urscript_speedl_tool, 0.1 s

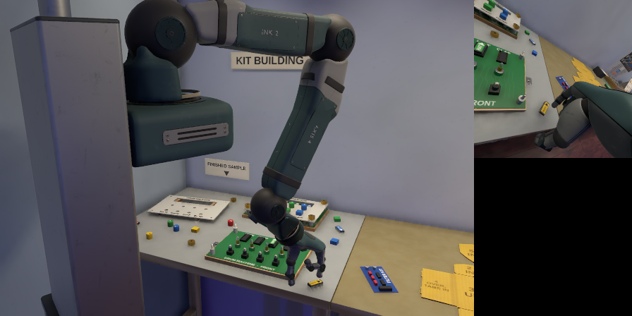R 157 509 807, -1 100 3, 91 0 40, 41, tips 15 8 124, 15 85 125, 7 44 74. Base. Camera 550, 0 26 97, 100 1 0

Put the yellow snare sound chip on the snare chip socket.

speedl(in_tool([0.025, 0.076, 0.012, 0.00, -0.01, -0.10]), a=5)
rq_move(157)
set_thumb([0.000, 0.045, 0.000])
set_index([0.000, -0.052, 0.000])
set_middle([0.000, 0.000, 0.000])
set_base([0.000, 0.000, 0.00])
